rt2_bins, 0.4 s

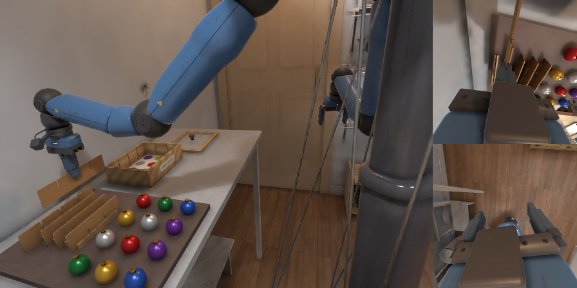R 413 -432 80, 29 -19 -94, -54 -84 0, 94. L 487 624 135, 1 0 -100, -74 -68 0, 2. Base. Camera -371 536 477, 84 -40 -37, -46 -88 -9

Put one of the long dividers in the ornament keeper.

0 128 128 128 128 128 128 0 162 60 127 128 128 128 254 128 128 128
